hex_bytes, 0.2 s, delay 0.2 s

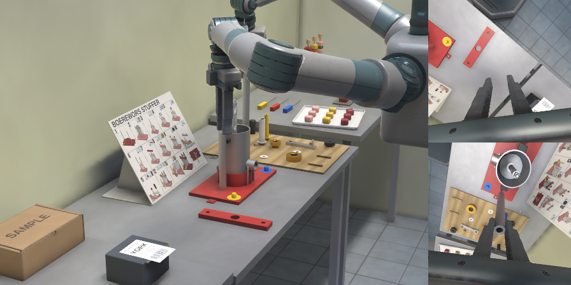R 105 531 2269, 5 97 25, -98 -1 21, 21. L 24 562 1776, 0 100 0, 34 0 -94, 32. Camera 884, 0 32 95, 100 0 0

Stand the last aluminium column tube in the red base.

8527FD934800800800FFF800800800800800800C05
